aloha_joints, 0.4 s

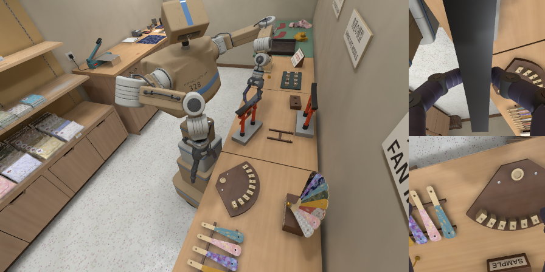R joints -49 136 44 98 -71 26 47, 399 -390 250, 0 0 -100, 0 100 0, 126, tips 0 -74 146, 0 74 147. L joints 111 37 -105 120 -56 16 -4, 335 124 238, -2 -40 -92, 100 -5 0, 21, tips 0 19 145, 0 -19 146. Torso joints 572. Base. Camera 733 -722 885, -49 52 -70, 79 61 -10
[1.935, 0.646, -1.825, 2.102, -0.977, 0.279, -0.076, 0.17, 0.000, 0.019, 0.145, 0.000, -0.019, 0.146, -0.849, 2.378, 0.763, 1.703, -1.235, 0.452, 0.812, 1.00, 0.000, -0.074, 0.146, 0.000, 0.074, 0.147, 0.572, 0.000, 0.000, 0.000]

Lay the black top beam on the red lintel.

[1.911, 0.643, -1.835, 2.099, -0.970, 0.253, -0.088, 0.05, 0.000, -0.005, 0.134, 0.000, 0.015, 0.127, -0.849, 2.378, 0.763, 1.704, -1.235, 0.452, 0.812, 1.00, 0.000, -0.074, 0.146, 0.000, 0.074, 0.147, 0.572, 0.000, 0.000, 0.000]
